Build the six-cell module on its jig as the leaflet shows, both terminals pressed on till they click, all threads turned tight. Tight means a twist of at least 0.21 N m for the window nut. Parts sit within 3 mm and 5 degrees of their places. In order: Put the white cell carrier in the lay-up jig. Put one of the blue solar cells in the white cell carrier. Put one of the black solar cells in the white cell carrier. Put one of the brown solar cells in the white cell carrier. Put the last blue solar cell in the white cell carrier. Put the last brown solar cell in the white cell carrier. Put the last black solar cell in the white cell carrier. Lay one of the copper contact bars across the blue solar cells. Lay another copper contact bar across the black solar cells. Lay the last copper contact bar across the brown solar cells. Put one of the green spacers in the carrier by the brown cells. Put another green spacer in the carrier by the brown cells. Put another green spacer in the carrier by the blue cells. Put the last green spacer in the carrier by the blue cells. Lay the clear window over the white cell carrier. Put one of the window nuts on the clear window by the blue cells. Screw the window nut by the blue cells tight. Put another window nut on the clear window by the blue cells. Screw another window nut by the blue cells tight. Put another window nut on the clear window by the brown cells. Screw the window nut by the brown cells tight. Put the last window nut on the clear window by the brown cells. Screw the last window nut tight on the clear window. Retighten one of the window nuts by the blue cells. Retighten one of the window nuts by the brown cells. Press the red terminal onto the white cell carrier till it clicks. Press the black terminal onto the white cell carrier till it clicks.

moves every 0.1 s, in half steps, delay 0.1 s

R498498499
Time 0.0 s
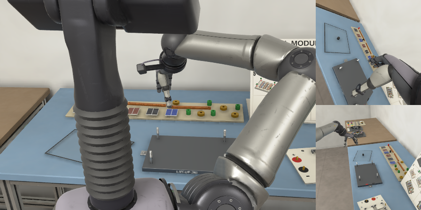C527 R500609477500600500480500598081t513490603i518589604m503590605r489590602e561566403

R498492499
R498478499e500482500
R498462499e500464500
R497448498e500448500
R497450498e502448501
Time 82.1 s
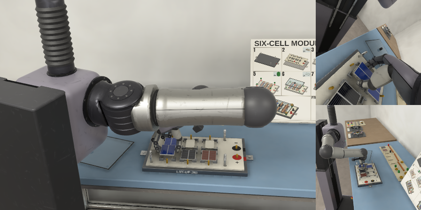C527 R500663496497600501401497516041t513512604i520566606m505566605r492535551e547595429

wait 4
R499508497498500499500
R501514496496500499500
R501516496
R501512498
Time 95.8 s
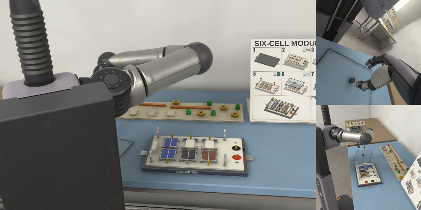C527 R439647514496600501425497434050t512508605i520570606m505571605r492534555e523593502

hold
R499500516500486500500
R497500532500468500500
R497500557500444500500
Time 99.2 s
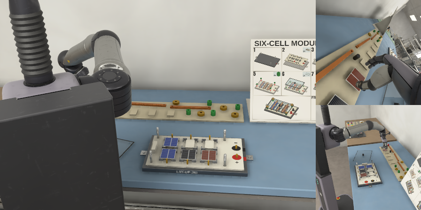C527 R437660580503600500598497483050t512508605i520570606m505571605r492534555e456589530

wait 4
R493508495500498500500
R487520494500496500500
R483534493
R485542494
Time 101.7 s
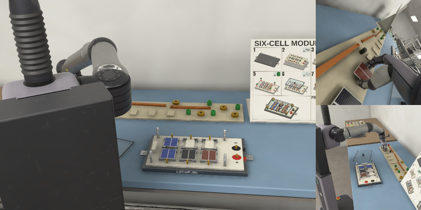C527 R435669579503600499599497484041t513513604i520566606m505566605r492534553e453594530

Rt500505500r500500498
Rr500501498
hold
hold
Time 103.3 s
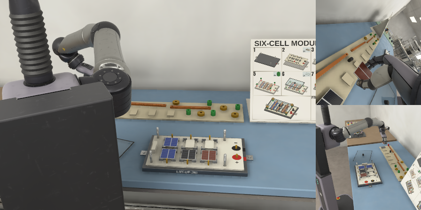C527 R435647579503600499599497484041t512512605i520565605m505565605r492535550e457582529

R499498497
B495496500
B485489500
B473480499
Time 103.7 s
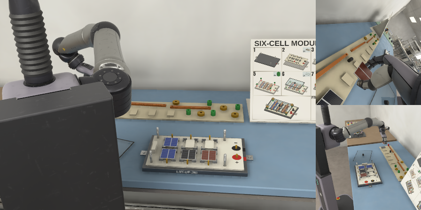C527 R436648578503600499599497485041t512512604i520565605m505565605r492535550e459582527

B464472499
B456466498
B450462498
B447460498
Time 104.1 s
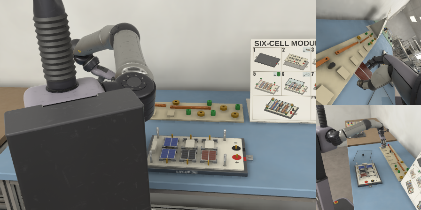C527 R456647567503600499599497484041t512512604i520565605m505565605r492535550e478581516

B447460499
B450462499
B454465498
B461470498
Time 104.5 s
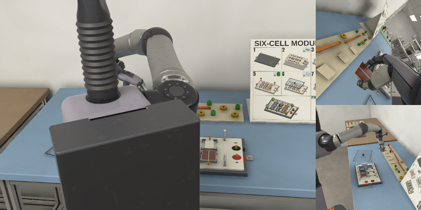C527 R479647553503600500599497484041t512512604i520565605m505565605r492535550e500582502

B470477499
B481485500
hold
Rt501506500
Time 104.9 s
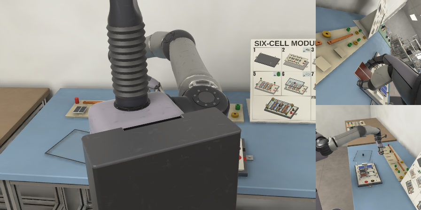C527 R489647546503600500599497483041t512512604i520565605m505565605r492535550e510582496

hold
hold
hold
hold
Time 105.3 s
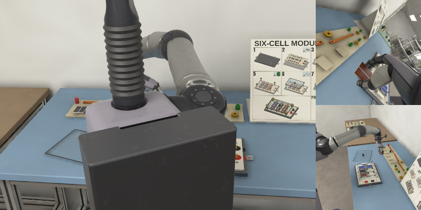C527 R488648547503600499599497483041t512512605i520565605m505565605r492535550e510582496

hold
hold
R516498484
R537498465
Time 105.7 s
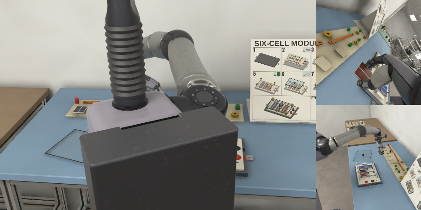C527 R488648547503600499599497484041t512512605i520565605m505565605r492535550e510582496

R569496439
R591496417
R608496400
R617498391
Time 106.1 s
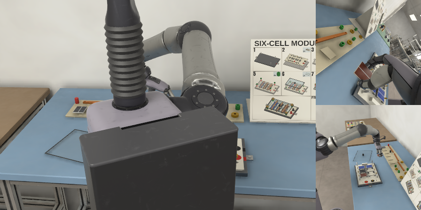C527 R503647535503600500599497484041t512512605i520565605m505565605r492535550e527574494

R621498385
R624498384
R625498382
R622504387e637502418
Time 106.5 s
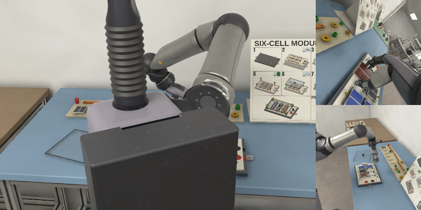C527 R520647519503600500599497484041t512512605i520565605m505565605r492535550e550570485

R607532399e611518428
R584560417
R553576444498502499500
R528576471
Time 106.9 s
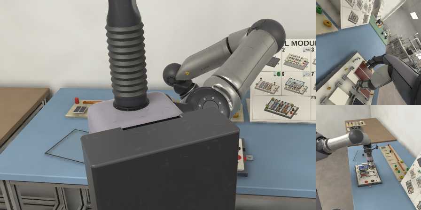C527 R535654506502600500599498484041t512512605i520565605m505565605r492535550e565574476

R509552487
R501530496
hold
hold
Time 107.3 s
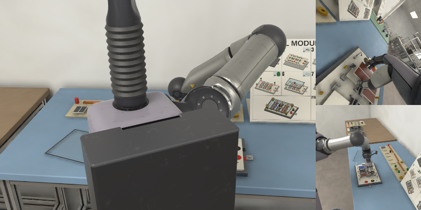C527 R536661504503600500598497483041t512512605i520565605m505565605r492535550e564576477

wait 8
R499498502
hold
hold
R498500499
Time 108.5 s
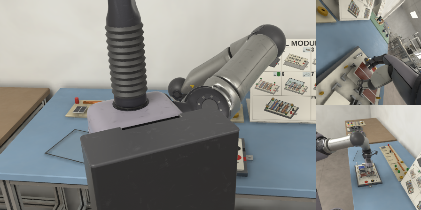C527 R536661504503600499598497483041t512512605i520565605m505565605r492535550e564576477

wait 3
R498498499
hold
hold
R492504504499498502500
R486512510
R482520512498496503500
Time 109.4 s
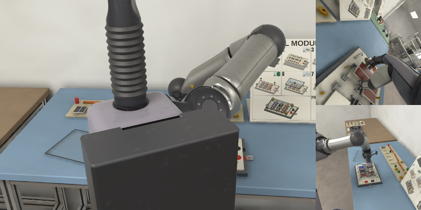C527 R536662505502600499599498483041t512512605i520565605m505565605r492535550e563576478

R482524512
R487518508
R492512504
hold
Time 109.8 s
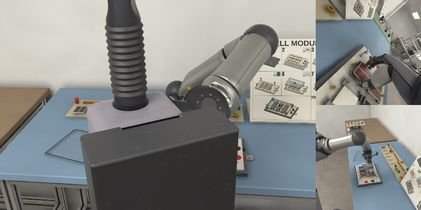C527 R534665507501600498599499485041t512512605i520565605m505565605r492535550e560576481

R498504499
hold
R498502499
hold
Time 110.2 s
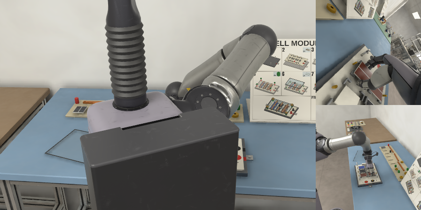C527 R534666507501600498599499485041t512512605i520565605m505565605r492535550e560577481

hold
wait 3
R498498499
R498496499
hold
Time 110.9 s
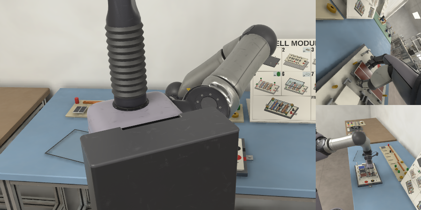C527 R534666507501600498599499485041t512512605i520565605m505565605r492535550e560577481

R498494499499500497500
R498496499
R498498499
R498502499
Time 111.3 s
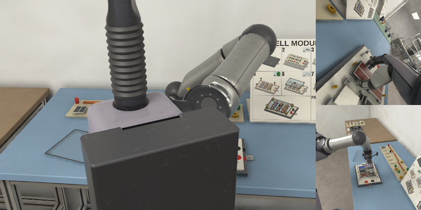C527 R534665507502600498599498485041t512512605i520565605m505565605r492535550e559576482

hold
R498502499
R498502499
hold
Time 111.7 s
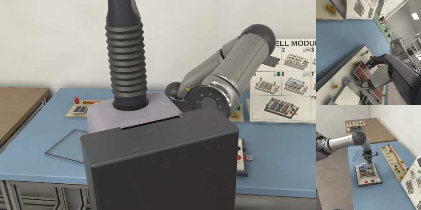C527 R534666507502600498599498485041t512512605i520565605m505565605r492535550e559577482

hold
hold
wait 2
R498498499
R498496499
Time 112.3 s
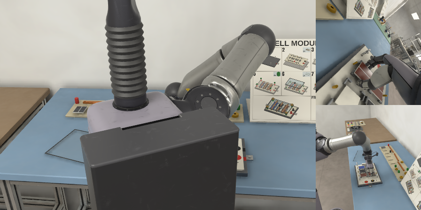C527 R534666507502600498599498485041t512512605i520565605m505565605r492535550e559577482

R498494499499500497500
hold
hold
R498500499
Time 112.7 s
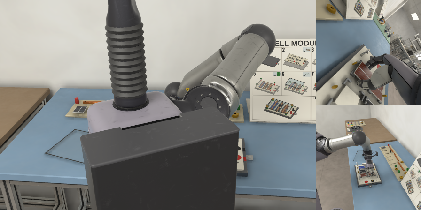C527 R534665507503600498599497485041t512512605i520565605m505565605r492535550e559576482

hold
R498502499
R498502499
hold
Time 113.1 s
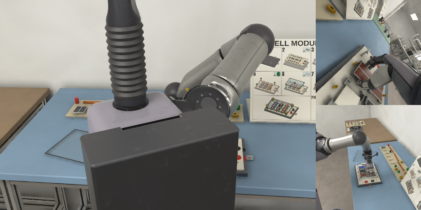C527 R534666507503600498599497485041t512512605i520565605m505565605r492535550e559576482

R498502499
hold
hold
hold
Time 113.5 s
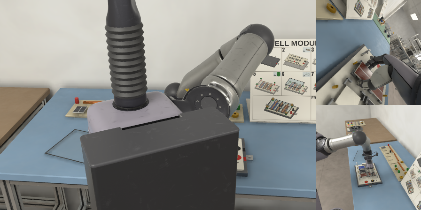C527 R534666507503600498599497485041t512512605i520565605m505565605r492535550e558576482

hold
R498498499
R498496499
R498496499499500497500
R498494499
R498496499
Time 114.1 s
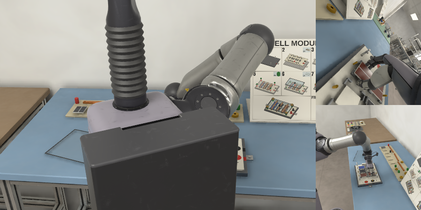C527 R534666507503600498599496485041t512512605i520565605m505565605r492535550e558576483

R498498499
R498502499
hold
R498502499
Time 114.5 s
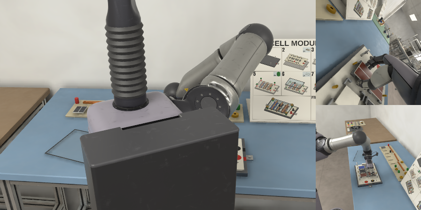C527 R534666507504600498599496485041t512512605i520565605m505565605r492535550e558576483

R498502499
hold
hold
hold
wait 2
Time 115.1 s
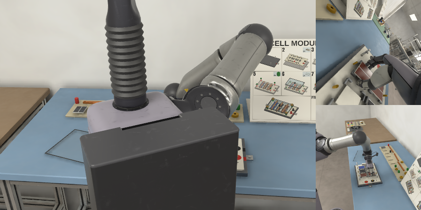C527 R534666507504600498599496485041t512512605i520565605m505565605r492535550e558576483

R499500497
R499498497
R498496499499500497500
R498494499
hold
R498498499499500497500
hold
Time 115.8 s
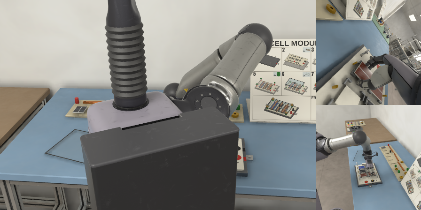C527 R534666507505600497599495485041t512512605i520565605m505565605r492535550e557576483

R498502499
R498502499
R498502499
hold
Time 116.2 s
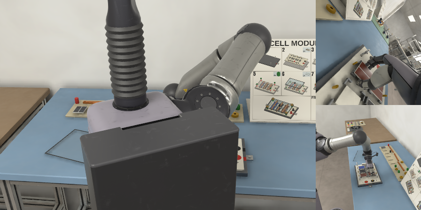C527 R534666507506600497599494485041t512512605i520565605m505565605r492535550e557576483

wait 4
Rt500503500i500499500m500499500
Rt499500500i500499500m500499500
Rt500498500i500501500m500501500
Rt500497500i500503500m500503500
